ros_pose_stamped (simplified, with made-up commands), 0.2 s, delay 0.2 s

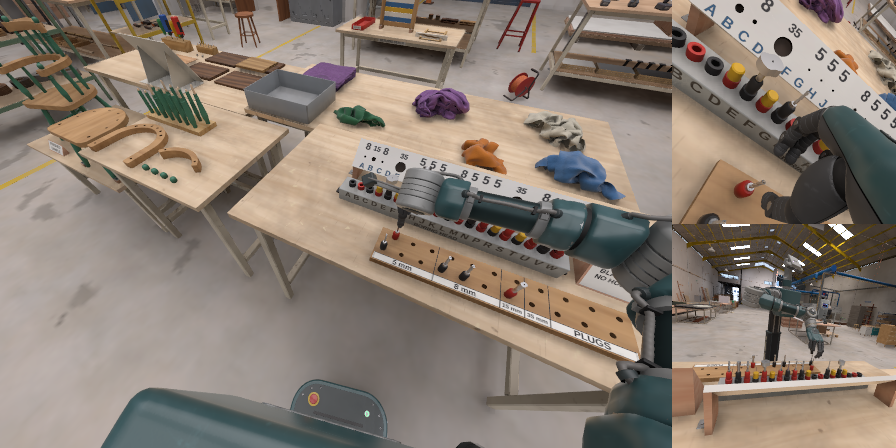R 564 -77 118, 1 0 -100, 97 -23 1, 38, tips 15 20 124, 24 73 125, 6 73 125, -10 40 66, -21 39 60. Base. Camera 127 13 614, 59 13 -79, 22 -98 0
pose: {position: {x: 0.5637, y: -0.0771, z: 0.1183}, orientation: {x: 0.784, y: 0.621, z: 0.004, w: 0.003}}
gripper: {position: 0.0376}
thumb: {thumb_x: 0.0149, thumb_y: 0.0203, thumb_z: 0.1244}
index: {index_x: 0.0236, index_y: 0.0728, index_z: 0.1251}
middle: {middle_x: 0.0063, middle_y: 0.0729, middle_z: 0.1254}
ring: {ring_x: -0.0097, ring_y: 0.0403, ring_z: 0.0660}
little: {little_x: -0.0214, little_y: 0.0388, little_z: 0.0597}
base: {forward: 0.0000, left: 0.0000, turn_left: 0.000}

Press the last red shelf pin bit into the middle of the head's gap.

pose: {position: {x: 0.5577, y: -0.0758, z: 0.1120}, orientation: {x: 0.781, y: 0.624, z: 0.000, w: 0.001}}
gripper: {position: 0.0377}
thumb: {thumb_x: 0.0151, thumb_y: 0.0198, thumb_z: 0.1241}
index: {index_x: 0.0245, index_y: 0.0732, index_z: 0.1251}
middle: {middle_x: 0.0063, middle_y: 0.0734, middle_z: 0.1256}
ring: {ring_x: -0.0098, ring_y: 0.0405, ring_z: 0.0655}
little: {little_x: -0.0212, little_y: 0.0388, little_z: 0.0597}
